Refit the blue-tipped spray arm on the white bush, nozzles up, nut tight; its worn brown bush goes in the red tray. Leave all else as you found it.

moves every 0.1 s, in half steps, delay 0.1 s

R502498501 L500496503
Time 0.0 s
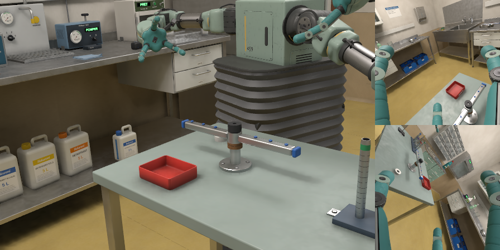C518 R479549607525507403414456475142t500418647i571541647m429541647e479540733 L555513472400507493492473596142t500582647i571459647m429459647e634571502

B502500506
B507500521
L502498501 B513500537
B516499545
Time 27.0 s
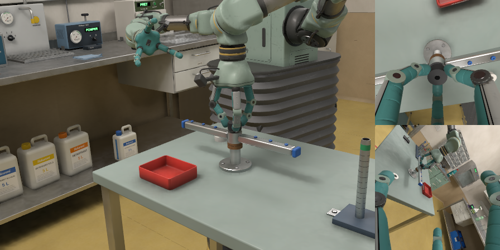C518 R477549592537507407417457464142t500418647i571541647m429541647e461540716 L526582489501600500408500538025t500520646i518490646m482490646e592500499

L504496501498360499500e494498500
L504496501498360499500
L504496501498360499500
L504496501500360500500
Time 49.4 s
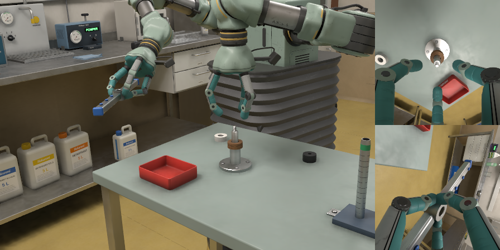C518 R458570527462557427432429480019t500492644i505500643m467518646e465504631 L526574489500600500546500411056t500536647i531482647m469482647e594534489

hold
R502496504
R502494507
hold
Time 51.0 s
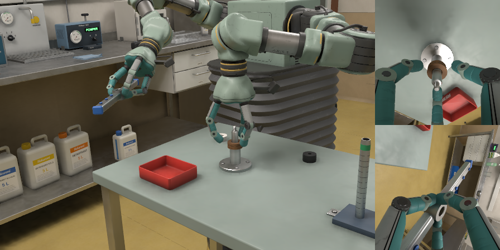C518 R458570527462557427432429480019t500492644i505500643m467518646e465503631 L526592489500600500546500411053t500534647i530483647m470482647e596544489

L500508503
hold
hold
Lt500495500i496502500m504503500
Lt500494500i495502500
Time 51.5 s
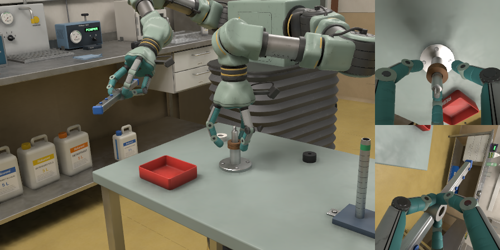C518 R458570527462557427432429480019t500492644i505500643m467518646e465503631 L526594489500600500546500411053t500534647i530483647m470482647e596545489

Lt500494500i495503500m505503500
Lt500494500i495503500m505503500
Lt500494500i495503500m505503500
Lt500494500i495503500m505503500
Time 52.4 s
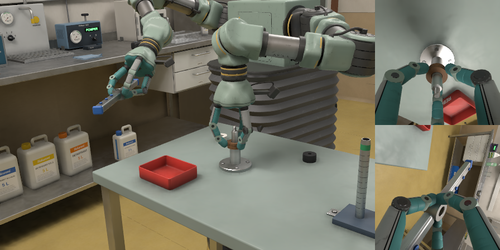C518 R458570527462557427432429480019t500492644i505500643m467518646e465504631 L526594489500600500546500411031t500522647i521488647m479488647e596545489

Lt500485493i482511491m518510491
Li482510491
hold
hold
L500488503
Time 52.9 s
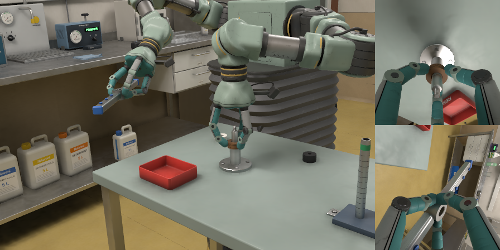C518 R458570527462557427432429480019t500492644i505500643m467518646e465504631 L526594489500600500546500411029t500521646i520488646m480488646e596545489

L500476503
L500458503
L500444503
L497430503
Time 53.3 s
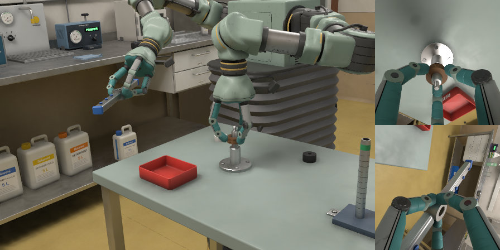C518 R458570527462557427432429480019t500492644i505500643m467518646e465504631 L526589489500600500546500411029t500521646i520488646m480488646e596544489

L492424501500502500500
L468430494500504500500
L444450485498508499500
L410478475498512499500
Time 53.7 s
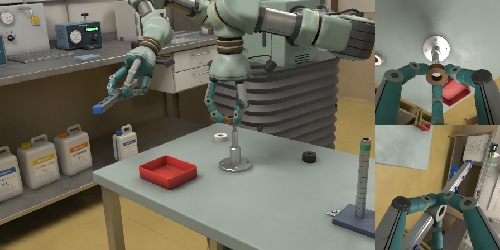C518 R458570527462557427432429480019t500492644i505500643m467518646e465503631 L523577488500600500544500410029t500521646i520488646m480488646e593536489

L389502466500516500500
L377526464500516500500
L380544464499516502500
L390558468497516500500
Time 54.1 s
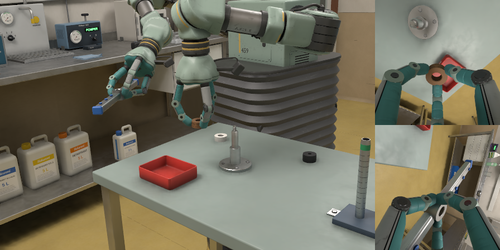C518 R457570527462557427432429480019t500492644i505500643m467518646e465504631 L502578481501600501536501407029t500521646i520488646m480488646e573532494

L403564471499516502500
L425554479499514502500
L448540486
L474522493496504502500
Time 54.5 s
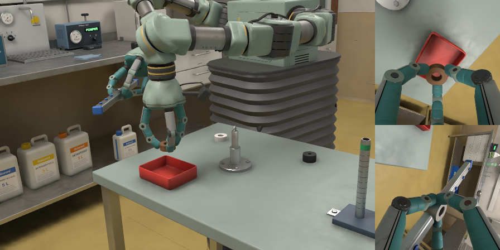C518 R457570527462557427432429480019t500492644i505500643m467518646e465503631 L485589476501600501527501404029t500521646i520488646m480488646e551536504

hold
hold
hold
Lm517511491
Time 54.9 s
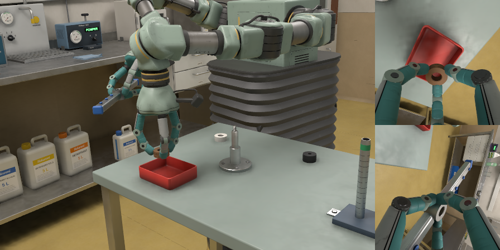C518 R458570527462557427432429480019t500492644i505500643m467518646e465503631 L483591475500600500526500403029t500521646i520488646m480488646e546537508

R500496503
hold
L505496507
L506496508
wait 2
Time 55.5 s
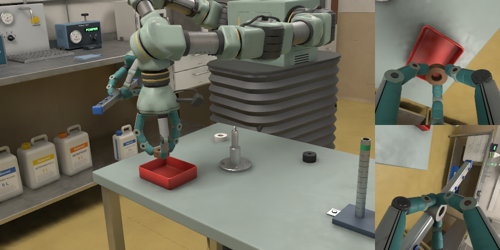C518 R457570527462557427432429480019t500492644i505500643m467518646e465503631 L483591475500600499526499403029t500521646i520488646m480488646e547537507

hold
L503508505
L506520505
L507538504502500501500
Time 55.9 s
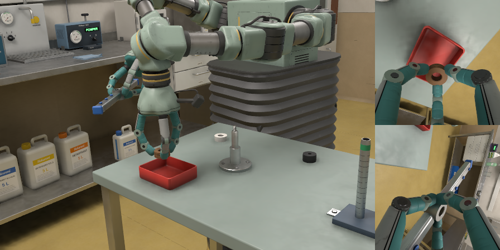C518 R458570527462557427432429480019t500492644i505500643m467518646e465503631 L483592475500600500526500403029t500521646i520488646m480488646e547537507

L507550504
L506552505
L503544505
L503528505
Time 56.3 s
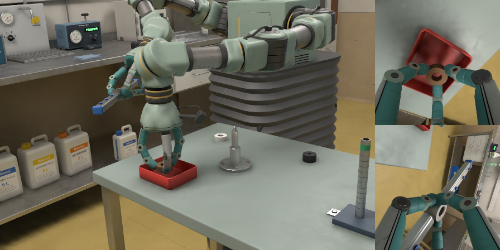C518 R458570527462557427432429480019t500492644i505500643m467518646e465503631 L484601475500600500526501403029t500521646i520488646m480488646e548543506

L502516504t500490496i487509494m513508494
Lt500496499i495503498m505503498
Lt500501500i501500500m499500500
Lt500502500i502499500m498499500
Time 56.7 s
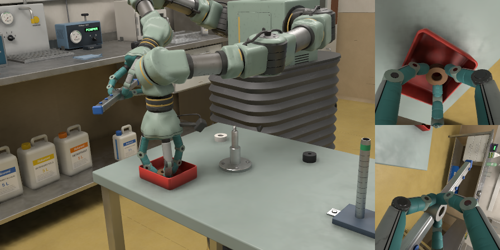C518 R458570527462557427432429480019t500492644i505500643m467518646e465503631 L484605475500600500526500403030t500522647i521488647m479488647e548545506

Lt500503500i503498500m497498500
Lt500503500m497498500
hold
Lt500503500m499500500
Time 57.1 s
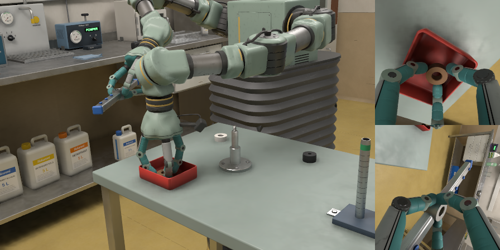C518 R458570527462557427432429480019t500492644i505500643m467518646e465503631 L484605475500600500526500403037t500525647i524486647m476486647e548545506

hold
hold
hold
L505486504
L505474504
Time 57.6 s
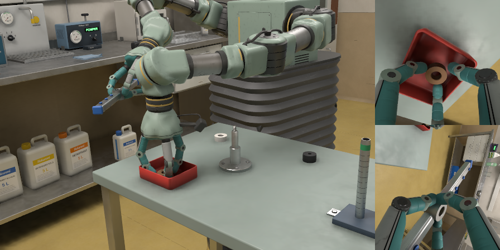C518 R458570527462557427432429480019t500492644i505500643m467518646e465503631 L484605475500600500526500403040t500528647i524486647m475486647e548545506

L505454507
L508440512
L517434529
Re500504497 L530440550t500504500i503498500m497498500e542484473
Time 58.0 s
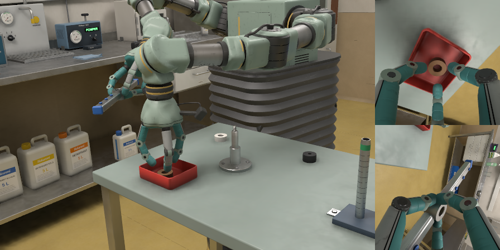C518 R457570527462557427432429480019t500492644i505500643m467518646e465503631 L485597476500600500526500403040t500528647i524486647m475486647e549542505

L545454574t500508500i507496500m493496500e560496465
L556466591e567506463
Re500504497 L565480605e566514467
L568490613
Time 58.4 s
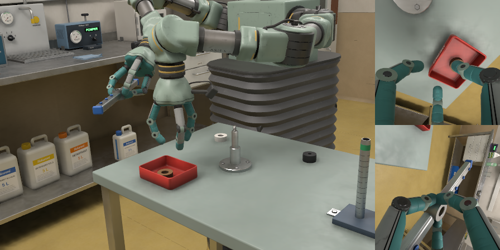C518 R458570527462557427432429480019t500492644i505500643m467518646e465503631 L493589489499600500526500403053t500535647i530483647m470483647e561540498

L571498616
L570502617
L572504619
L570506617
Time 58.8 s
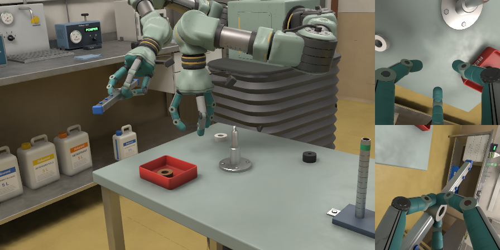C518 R458570527462557427432429480019t500492644i505500643m467518646e465503631 L505589509499600499526500403056t500536647i531482647m469482647e572543494

L568506613
L564506606
L551504587
L537502564
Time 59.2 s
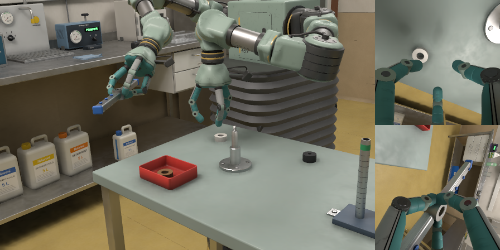C518 R458570527462557427432429480019t500492644i505500643m467518646e465504631 L518591529499600499526500403056t500536647i531482647m469482647e576547493

L520500538
L510498519
hold
hold
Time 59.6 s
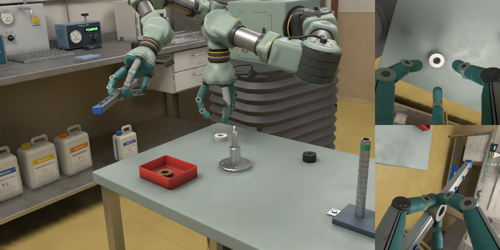C518 R458570527462557427432429480019t500492644i505500643m467518646e465504631 L521591535499600500526500403056t500536647i531482647m469482647e575549493

hold
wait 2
L497498500
hold
hold
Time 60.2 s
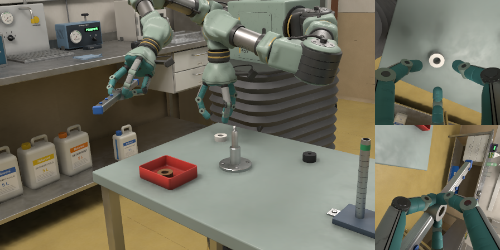C518 R458570527462557427432429480019t500492644i505500643m467518646e465504631 L521591535500600500526500403056t500536647i531482647m469482647e575549493

hold
L500506503t500499500i499501500m502500500
L502520504
L503538503
L505552504
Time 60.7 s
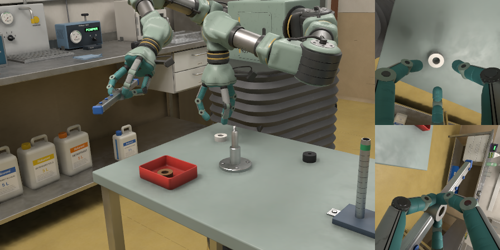C518 R458570527462557427432429480019t500492644i505500643m467518646e465504631 L521593535500600500526500403054t500535647i530482647m470482647e575550494

L503556503
L503552503
L502536504
L500522503
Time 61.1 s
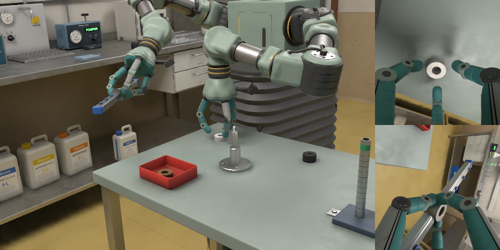C518 R458570527462557427432429480019t500492644i505500643m467518646e465504631 L521603535500600500526500403053t500535647i530483647m470482647e577557494

L500508503
L500502503
hold
Lt500495500i496502500m504503500
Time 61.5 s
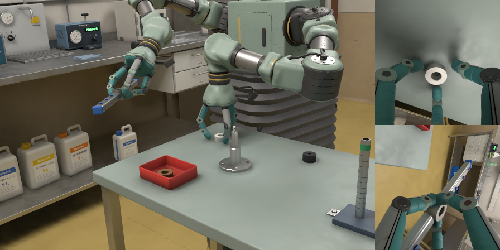C518 R458570527462557427432429480019t500492644i505500643m467518646e465504631 L521606535500600500526500403053t500535647i530483647m470482647e577559494

Lt500494500i495503500
Lt500494500m504503500
Lt500494500i495503500m505503500
Lt500494500i495503500m505503500
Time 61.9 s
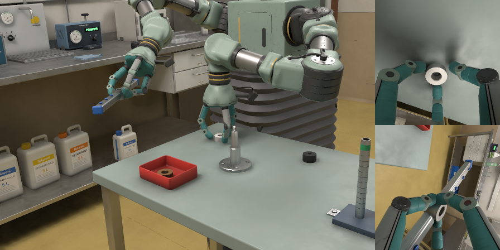C518 R458570527462557427432429480019t500492644i505500643m467518646e465504631 L521606535500600500526500403043t500529647i526485647m474485647e577559494

Lt500494500i495503500m505503500
Lt500494500i495503500m505503500
Lt500494500i499500500m501500500
Lt500496498i495503498m505503498
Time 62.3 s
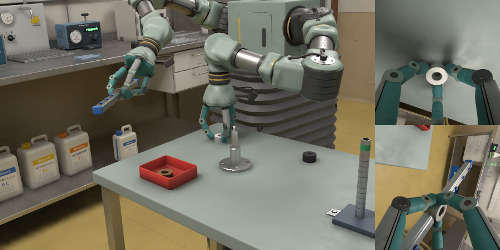C518 R458570527462557427432429480019t500492644i505500643m467518646e465504631 L521606535500600500526500403033t500523647i522488647m478487647e577559494

Lt500491495i488507494m512507494
Lt500487493i481511490m519512490
Li481511490
hold
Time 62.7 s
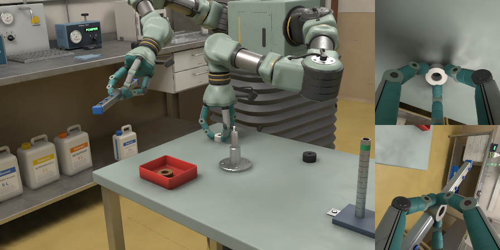C518 R458570527462557427432429480019t500492644i505500643m467518646e465504631 L521606535500600500526500403030t500521646i521488646m479488646e577559494

Li482509491
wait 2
L502484501
L502468501
L501444496
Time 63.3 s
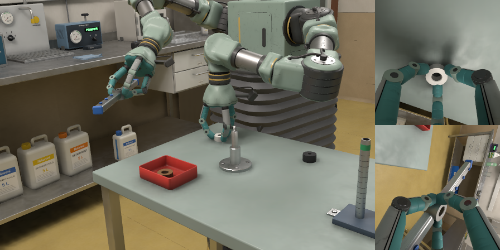C518 R458570527462557427432429480019t500492644i505500643m467518646e465504631 L521606535500600500526500403030t500521646i521488646m479488646e577559494

L502424486
L505412461
L507410437
L511414414500500497500
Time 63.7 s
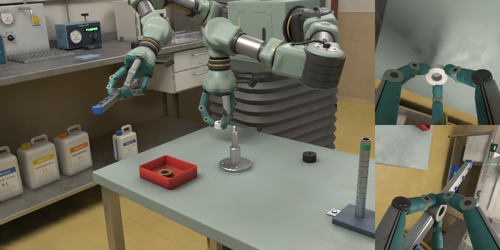C518 R458570527462557427432429480019t500492644i505500643m467518646e465504631 L522594532500600500526500403030t500521646i521488646m479488646e578550493

L512418399
L513426391
L512438386m519510490
L514460384
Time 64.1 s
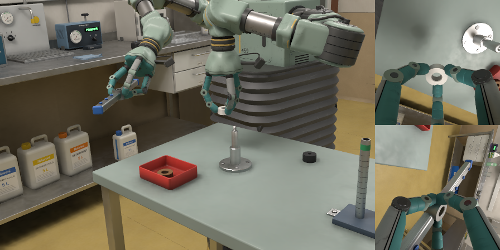C518 R458570527462557427432429480019t500492644i505500643m467518646e465504631 L523579514501600501526500403030t500521646i521488646m479488646e587538490

L514480387
L511500409
L510514434
L503518466
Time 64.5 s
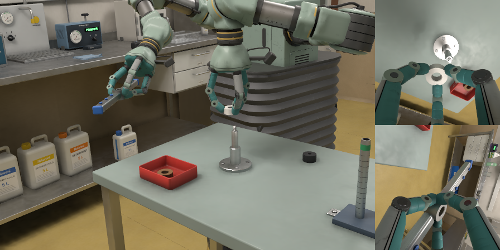C518 R458570527462557427432429480019t500492644i505500643m467518646e465504631 L525575493501600501526501403030t500521646i521488646m479488646e593533489

L503516487
L500508500
L502502504499500502500i481508491m518510491
hold
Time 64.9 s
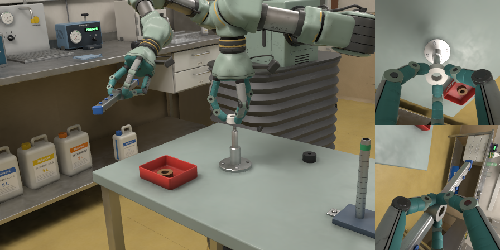C518 R457570527462557427432429480019t500492644i505500643m467518646e465504631 L526578488501600500526500403030t500521646i521488646m479488646e594534489

hold
hold
L500500503
L500506503
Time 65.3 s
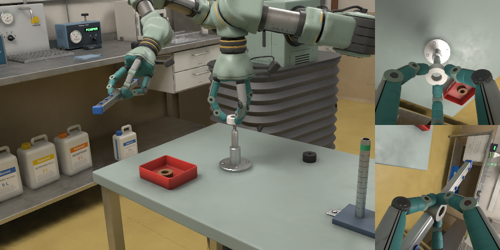C518 R458570527462557427432429480019t500492644i505500643m467518646e465504631 L526578489500600500526500403030t500521646i520488646m479488646e595535489

L500512503
L503518503
L503520503
L503522503
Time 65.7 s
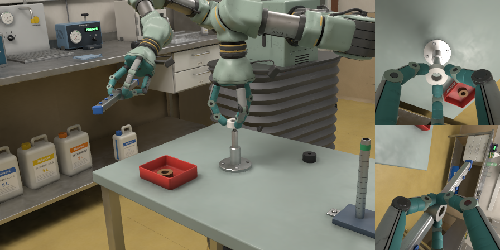C518 R458570527462557427432429480019t500492644i505500643m467518646e465504631 L526581488500600500526500403030t500521646i520488646m479488646e595536489

L500522503e496522499
L500524503e496526502
L500528503
L500532503m519509491
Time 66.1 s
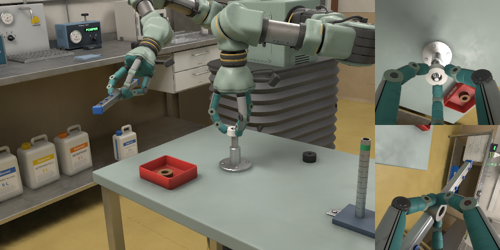C518 R458570527462557427432429480019t500492644i505500643m467518646e465504631 L526586488500600500526500403030t500521646i520488646m479488646e595539489

L500532503
L502530504
L500520503
L500512503t500490496i486506494m514507494
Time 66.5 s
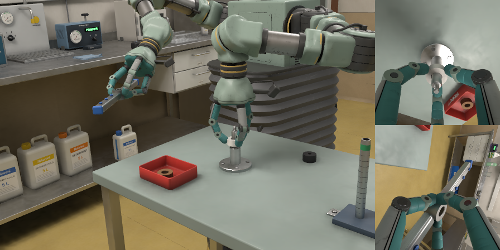C518 R458570527462557427432429480019t500492644i505500643m467518646e465504631 L526593488500600500526500403030t500521646i521488646m480488646e596543489

Lt500497498i495502498m505503498
Lt500501500i501500500m499500500
Lt500502500i502499500m498499500
Lt500503500i502498500m497498500
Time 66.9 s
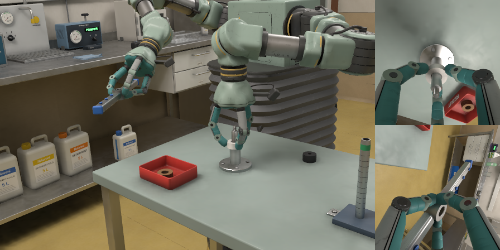C518 R458570527462557427432429480019t500492644i505500643m467518646e465504631 L526594488500600500526500403033t500522646i522488646m478487646e596544489

Lt500504500i503498500m497498500
Lt500509500i506496500m493496500
Li505497500m495498500
Lt500506500
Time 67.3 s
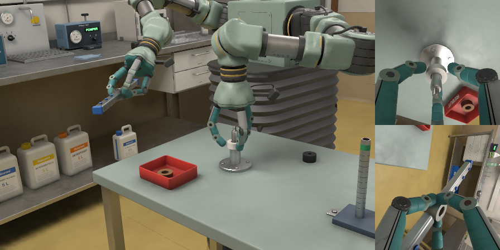C518 R457570527462557427432429480019t500492644i505500643m467518646e465504631 L526594488500600500526500403044t500529646i526485646m474484646e596544489

hold
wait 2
R517496496502494501500 L502486504
R536496486503486500500 L502472504
R566494470506474500500 L502448504
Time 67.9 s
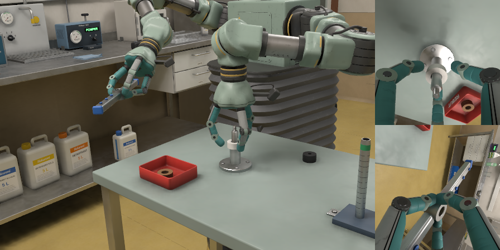C518 R458570527462557427432429479019t500492644i505500643m467518646e465504631 L526593488500600500526500403050t500533646i529483646m472484646e596544489

R589492459506464500500e529488461 L503430503
R611492449506456500500e538484451 L514420505
R611494449506454500500 L524426505
R580496466503468500500e519508466 L524450505
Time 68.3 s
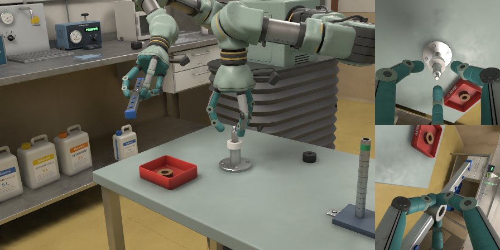C518 R473569519478560423438431464019t500492644i505500643m467518646e470501625 L527583489500600500526500403050t500533646i529483646m472484646e596538489

R537494485500484500500e489536488
R507496501500496500500e467556508
Re461566511
Re464574508
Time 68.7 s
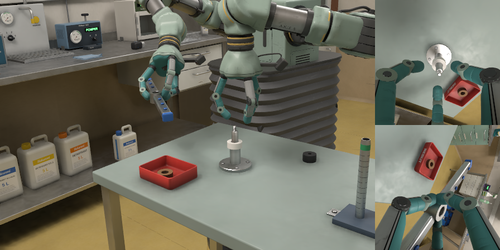C518 R484569514489561422444431454019t500492644i505500643m467519646e470505622 L530577489500600500526500403050t500533646i529483646m472484646e598535489

Re468578506
R503496503e472582505
Re479582500
R513496498498494499500e487576494 L512494505t500503500i503499500m497498500
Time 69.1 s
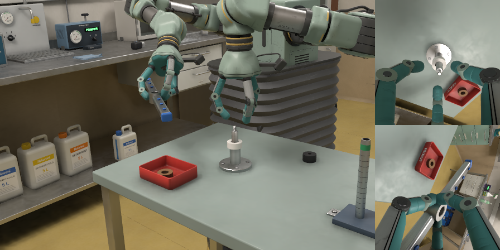C518 R483569514489562422444432453019t500492644i505500643m467519646e464518624 L530577489500600500526500403050t500533646i529483646m472484646e598535489

R551496478500478500500e507550474 L544490507
R594494457500462500500 L581486507i502499500
R622494442500452500500 L611492507
R626492441498450499500 L622506509
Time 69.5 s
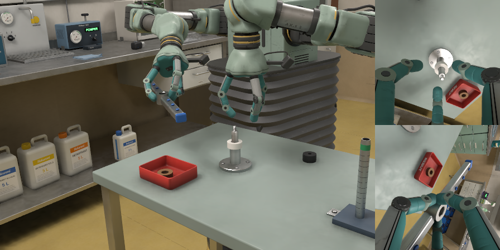C518 R491570510498562422449432447019t500492644i505500643m467519646e464528621 L536576489500600500526500403055t500536646i531482646m469482647e605535489

R624494441496450499500 L618526511
R618496444493450499500 L607542511
R609502449491454498500 L596554509
R594514457493460499500 L583554509
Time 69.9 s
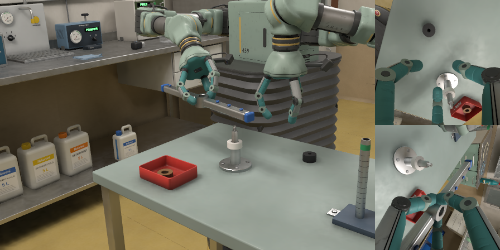C518 R515569498524561424467431435019t500492644i505500643m467519646e473531608 L558580490500600500526500403056t500536646i531482646m469482647e626537492

R566528470493472499500 L563544507
R540542485494484500500 L543528506
R515548498497492500500 L520514504
R503544503
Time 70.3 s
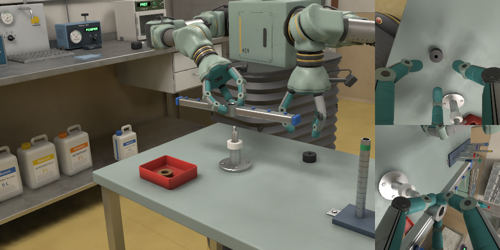C518 R529574491539558428480429432019t500492644i505500643m467519646e481541600 L570589491500600500526500403056t500536646i531482646m469482647e639539497

R500532503
R502518504
R502506504 L503496503
hold
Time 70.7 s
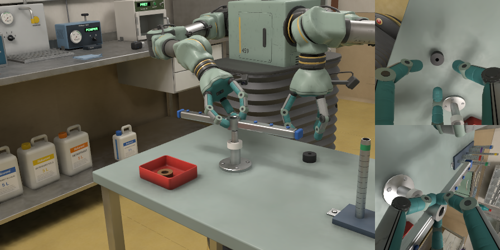C518 R529581491540558429481429432019t500492644i505500643m467519646e482547600 L571590491500600500526500403056t500536646i531482646m469482647e640539497

hold
hold
hold
R502498504
R503502505
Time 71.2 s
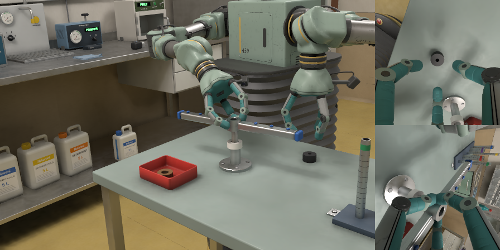C518 R529582491540558429481429432019t500492644i505500643m467519646e481547600 L571590491500600500526500403056t500536646i531482646m469482647e641539498

R503506505498502499500
R500508506
R499510504
R500510506
